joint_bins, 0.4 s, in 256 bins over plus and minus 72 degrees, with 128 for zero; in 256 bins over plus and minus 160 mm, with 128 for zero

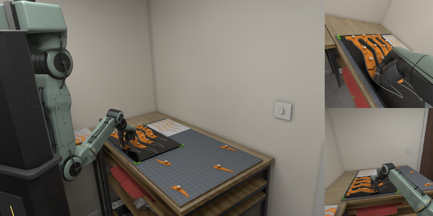R joints 5 -9 123 8 -75 3, 510 23 45, 4 17 -99, 100 -7 2, 1, tips 19 41 148, 22 70 150, 8 52 82, -13 49 72. Torso joints 695. Base. Camera -531 -688 628, 88 38 -29, 38 -92 -7

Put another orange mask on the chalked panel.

126 127 128 124 129 133 0 128 124 129 128 131 129 128 128 128 128 128 128 128 128 128 128
